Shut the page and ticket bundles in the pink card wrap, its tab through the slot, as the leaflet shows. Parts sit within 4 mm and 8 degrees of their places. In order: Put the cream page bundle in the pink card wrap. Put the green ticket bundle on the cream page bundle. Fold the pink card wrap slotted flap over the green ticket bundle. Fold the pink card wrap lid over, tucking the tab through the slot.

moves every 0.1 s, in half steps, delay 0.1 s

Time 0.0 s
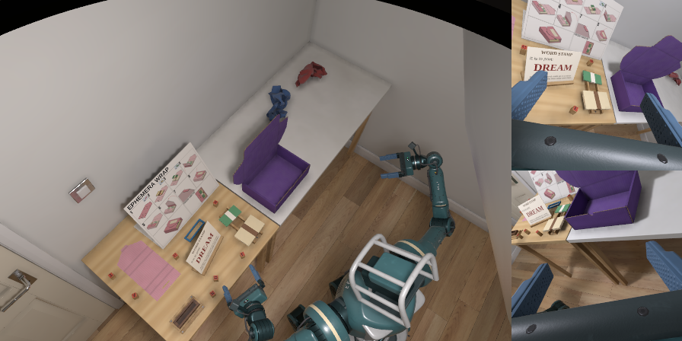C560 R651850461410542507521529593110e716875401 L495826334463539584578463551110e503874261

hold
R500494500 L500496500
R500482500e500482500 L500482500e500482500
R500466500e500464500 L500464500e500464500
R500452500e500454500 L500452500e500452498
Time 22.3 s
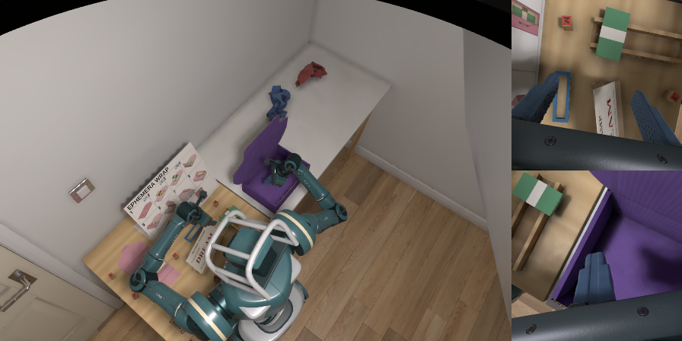C560 R523879456450587500499500600000e599870412 L460874412525592528575499434084e407849338

L569562547499502502500
L565568544499502502500
L557570539499500502500
L548568533499500502500
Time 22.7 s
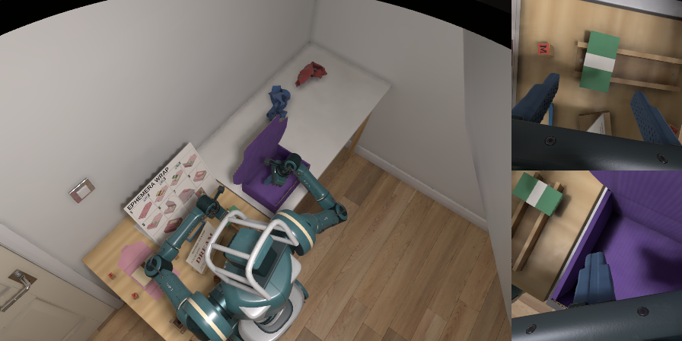C560 R523879456450587500499500600000e599870412 L475887422524594526574500433084e419852349

L530556521
L513542509
L502524501
hold
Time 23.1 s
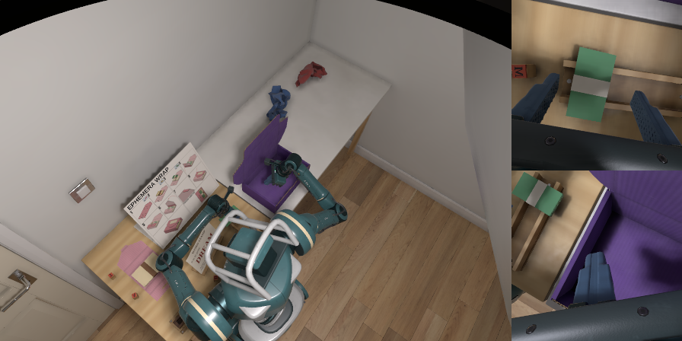C560 R523879456450587500499500600000e599870412 L483899427523594525574500433084e426856353

hold
hold
L497518503
L495534505500502500500
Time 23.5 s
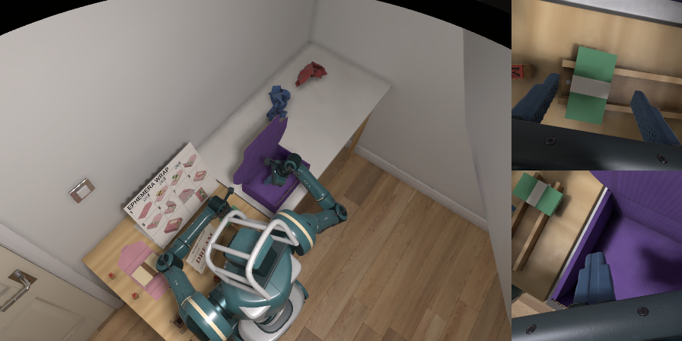C560 R523879456450587500499500600000e599870412 L483900427523594525574500433084e426857353

L497538505
L499534504
L499530502
L498524500
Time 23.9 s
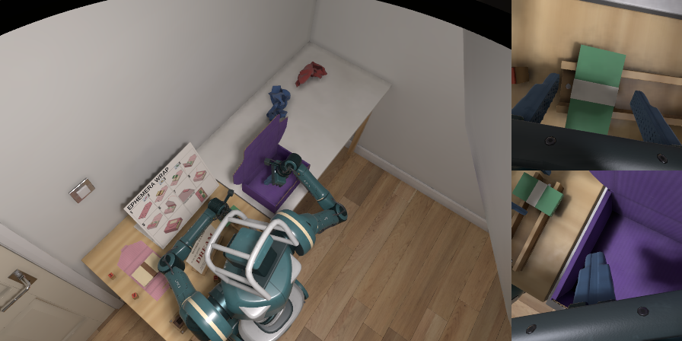C560 R523879456450587500499500600000e599870412 L482908428523594525574500432084e428859352

L500512500
hold
hold
L500500500500500500465
hold
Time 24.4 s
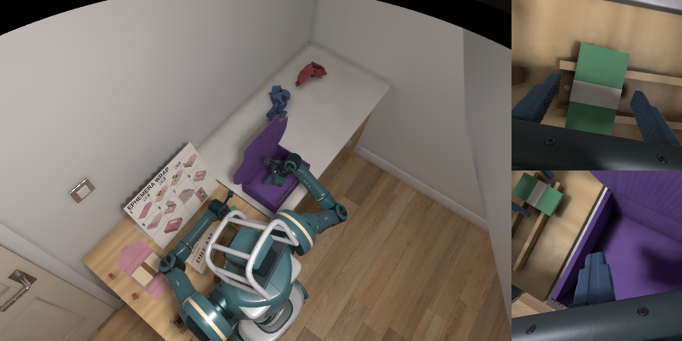C560 R523879456450587500499500600000e599870412 L482910428523594525574500433084e428860352

hold
hold
hold
hold
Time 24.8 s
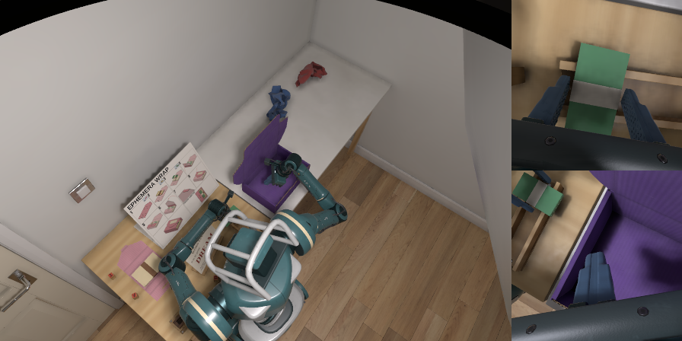C560 R523879456450587500499500600000e599870412 L482910428523594525574500432061e428860352

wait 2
L500498500500500500495
L500484500
L500470500
L500458500
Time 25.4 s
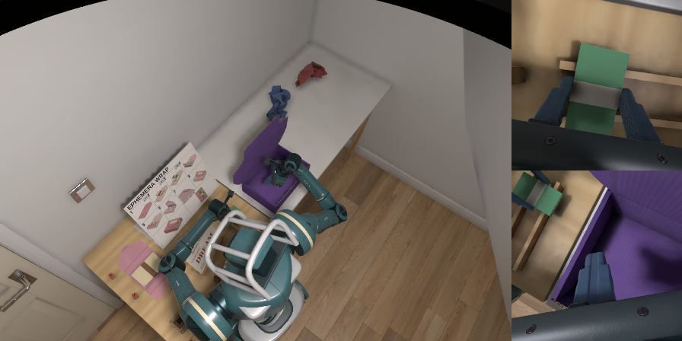C560 R523879456450587500499500600000e599870412 L482910428523594525574500432054e428860352

L500454500
L500460500e500488506
L500472500
L502486500
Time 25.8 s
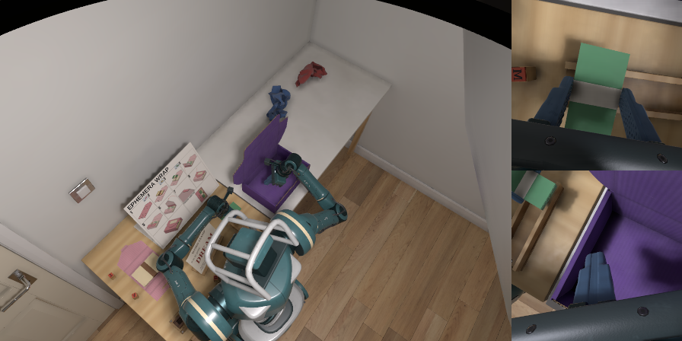C560 R523879456450587500499500600000e599869412 L482900428523594525574500433054e427856353

L500496500
hold
hold
R483486490 L488480493
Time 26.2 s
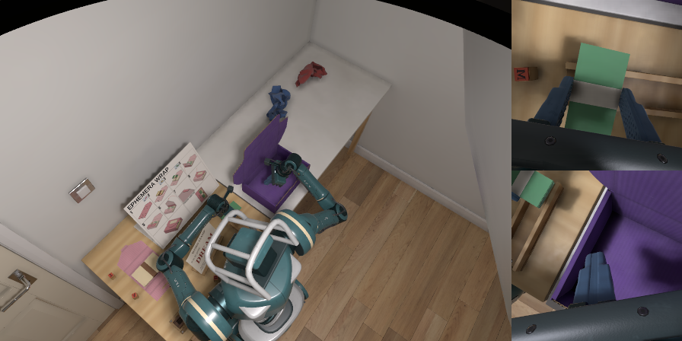C560 R523879456450587500499500600000e599869412 L482898428523594525574500432054e427856353

R464470478 L477456483
R442454467500498500500 L465434476
R428446460500496500500 L458420471498498500500
R418446454 L453412469
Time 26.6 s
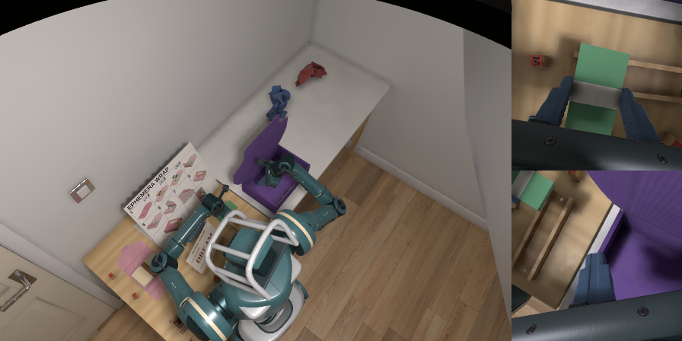C560 R514872451450587499498500600000e597866418 L476888424523594525574500433054e422853351

R416456451500498502500 L450412465
R417472451500496502500 L450422463
R422484453e451464558 L450434463500498500500
R420494454499498502500e417510548 L442446459
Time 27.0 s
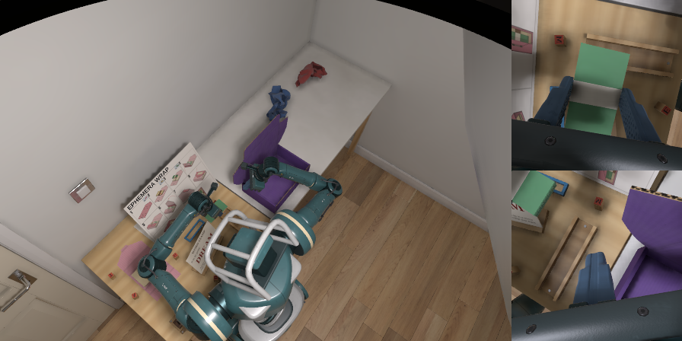C560 R497865440451587498496499600000e591853433 L466870417522594525575500433054e413845347

R411500448499496502500e386544539 L428456452
R401504442 L418470444500498500500
R401504442500496500500 L413486439
R405506443500496500500 L412498437498498499500e461512419
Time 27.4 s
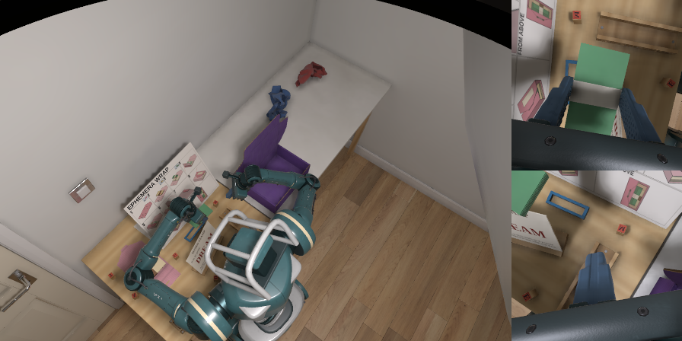C560 R478865429450587497494500600000e569859442 L450862406522594526576501435054e403841336

R405508443500496500500 L412500437498498499500
R408514445500496502500 L414502437500498500500
R410522446 L410504438
R415534449500498500500 L412510437498498500500
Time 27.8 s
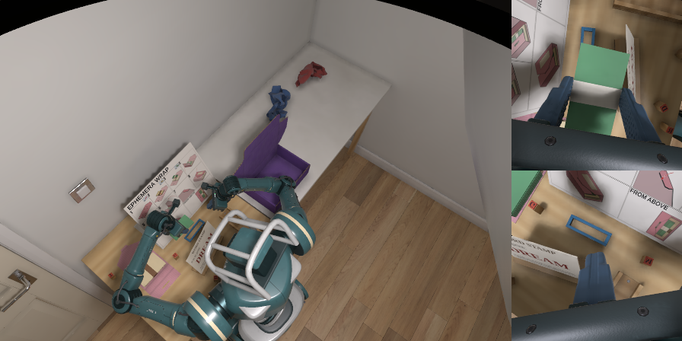C560 R460867419450587495491500600000e543864443 L433862394522594526577500436054e395843317

R418548453500496500500 L415518439498496500500
R422558453 L417532442
R429562456500498502500 L422548445
R442556465500498502500 L432566451500498500500
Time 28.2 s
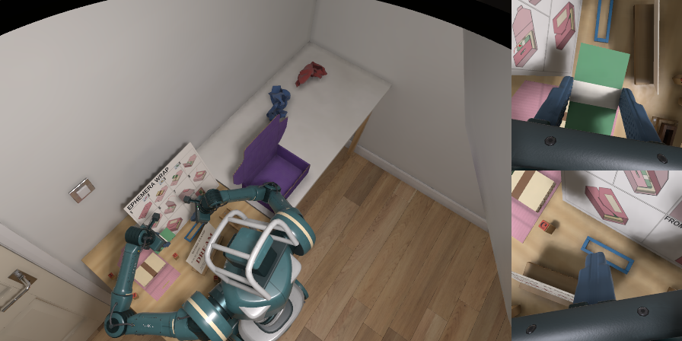C560 R442876408451587494489500599000e527868437 L415866381522594526578500437054e392844299

R459542477 L442578459
R477524489 L448586464
R491510496 L450590467
L454590466500498502500
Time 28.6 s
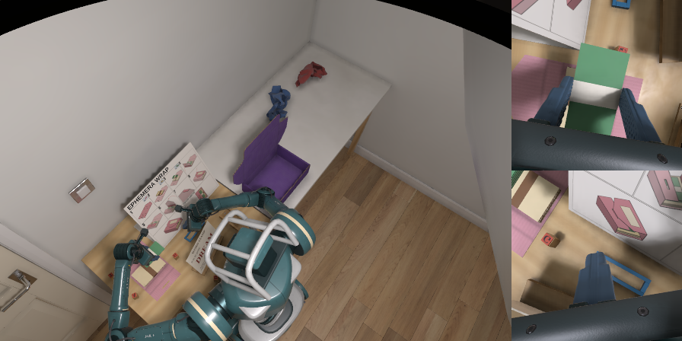C560 R432885403450587494488500599000e521871432 L400884371522594526578499438054e394848284

L457584468
L467572475
L480556486
L493536496
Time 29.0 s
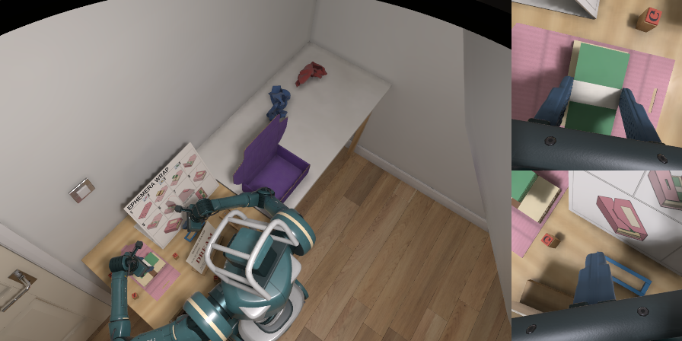C560 R432885403450587494488500599000e521871432 L393900365521594527579500438054e397851277

L500516500
hold
hold
hold
L502514500
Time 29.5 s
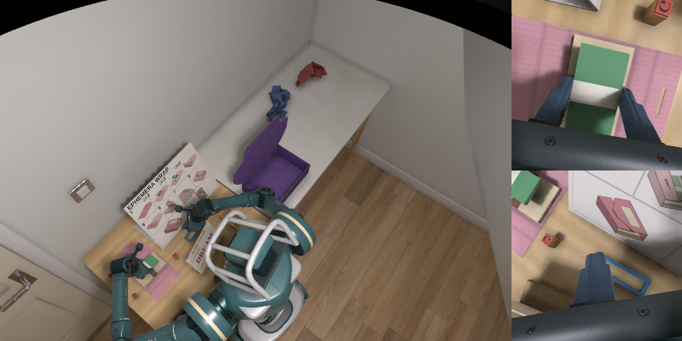C560 R432885403450586494488500599000e521871432 L392905365521594527579500438054e398853277

L502528500500498500500
L502530500
L502524500
L501520498
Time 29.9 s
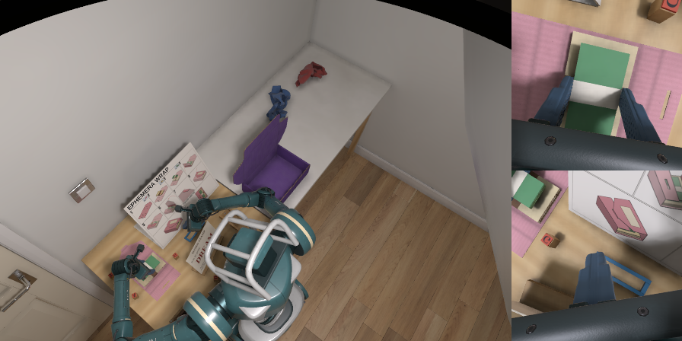C560 R432885403450587494488500599000e521871432 L392909365521594527579500439054e398854277

L500516498500500500515
L500508500
hold
L500500500
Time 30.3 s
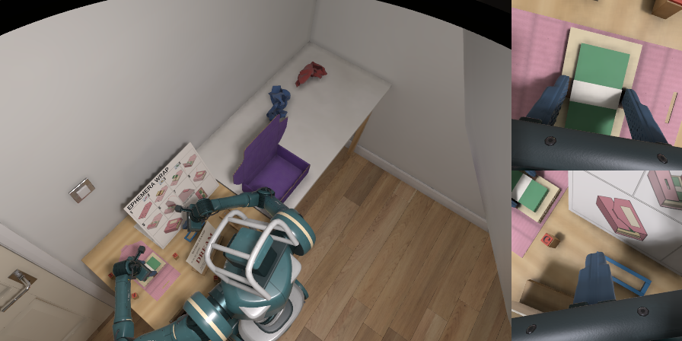C560 R432885403450586494488500599000e521871432 L392912364521594527579500439068e399855277

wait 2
Re500494506
Re502474524
Re503454536
Re503446538
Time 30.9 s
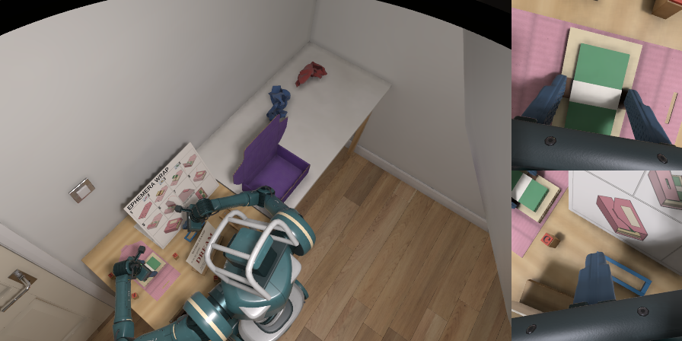C560 R432885403450586494488500599000e522869434 L392912364521594527579500439069e399855277

R500500502e503444536
Re502460526
hold
hold
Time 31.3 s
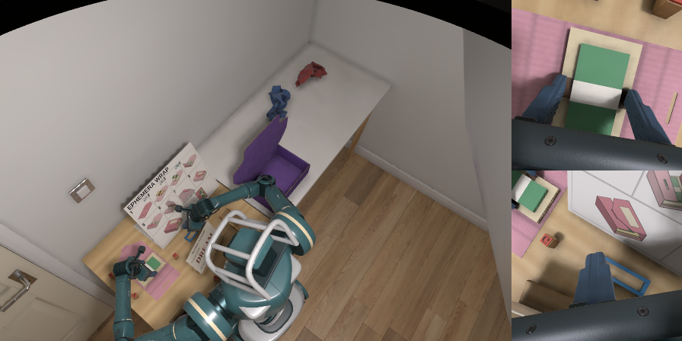C560 R432885403450587494488500599000e522858442 L392912364521594527579500439069e399855277

L500496500
L501478498
R497502497 L506462492500500500460
R480506486 L525472467505500497460
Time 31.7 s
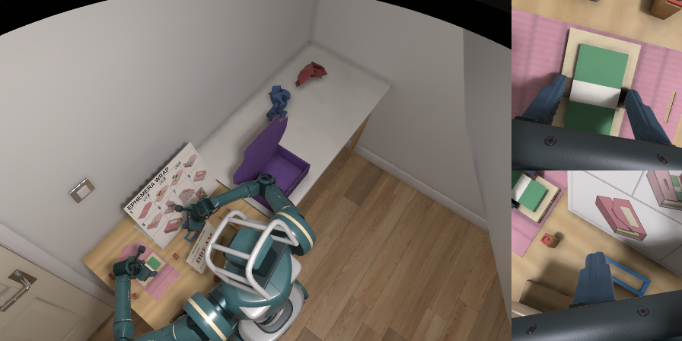C560 R432885403450587494488500599000e522858442 L392911364521594527579500439069e399855277

R460514471 L545492439508500492460
R437520456500498502500 L555506422510500491460
R422526445 L560510419512500491460
R413528441501500504500 L561512421512500491460
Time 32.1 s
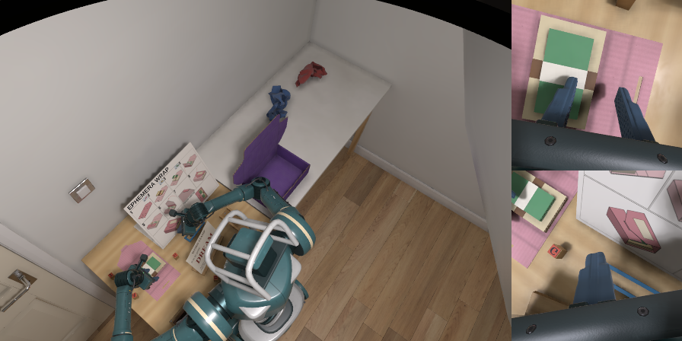C560 R426887398450587494488501599000e514859437 L399907355523592531579500439045e401849263

R412526437 L556510426510502491500
R412526437 L543508442508502492500
R413528439501500504500 L529506460505500495500
R416528443 L514504480
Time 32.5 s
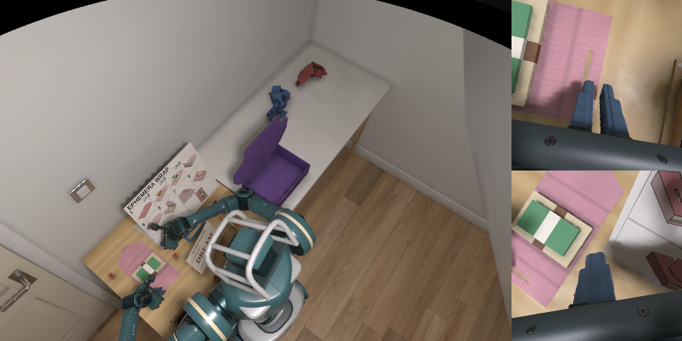C560 R405894384449586493488501599000e498860424 L412909338530587539579500439005e407835248

R428530450
R455534470 L500500500
R481536488500500502500
R496524499
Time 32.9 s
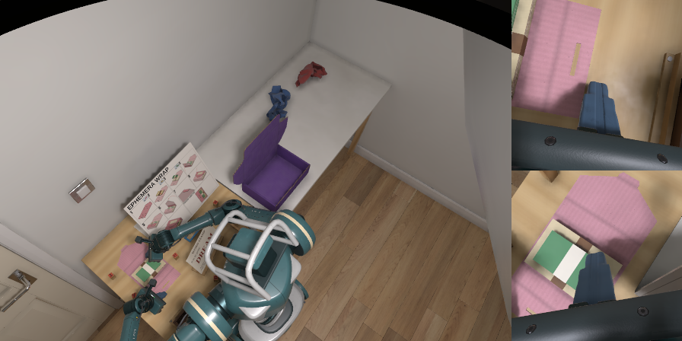C560 R390901374448585494488500599000e487859410 L414910335530587539579500439000e408832246

hold
hold
hold
R502518491 L502512500
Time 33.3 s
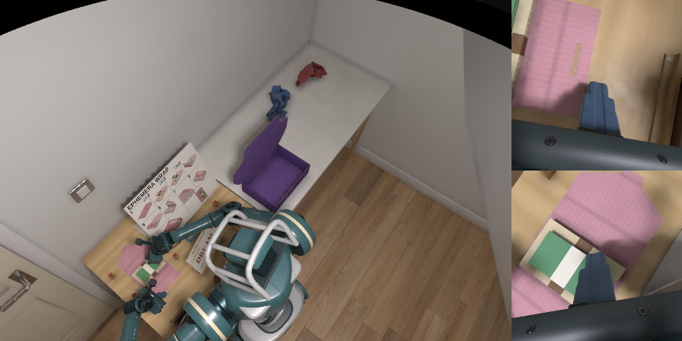C560 R390904373448585494488500599000e487860409 L414910335531587539579500439000e408832246

R504532484500502502500 L503524497502502500500
R503530489 L503528497
R501518496 L502522500
R502514500 L500518500
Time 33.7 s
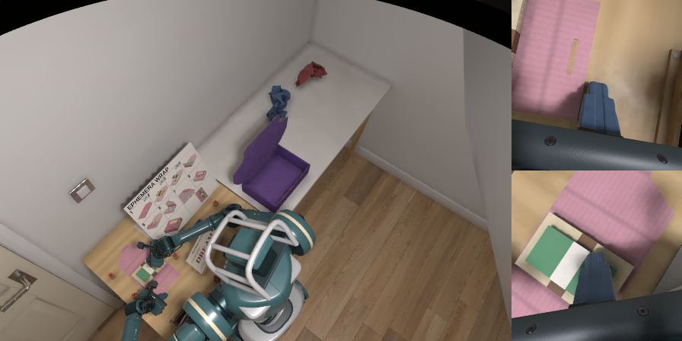C560 R390909371447585494489500599000e487862407 L414914335531586540579500438000e408834246

R502512500 L498514500
R502516500 L493510504
R502520501 L489510507
L488510509
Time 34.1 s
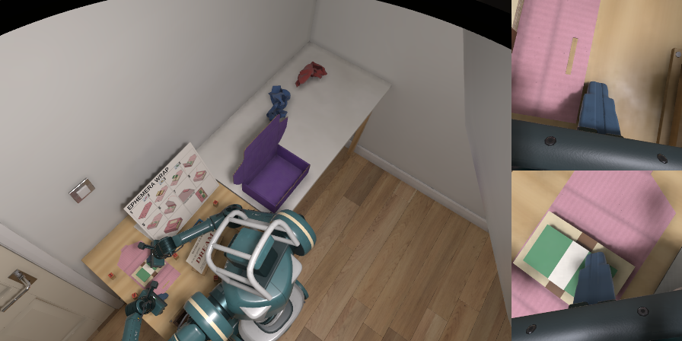C560 R390910371446584494489499599000e488863407 L414915335531586540579500438000e408835247

L486508510
L484498510
L486488510
R502520501 L495480505
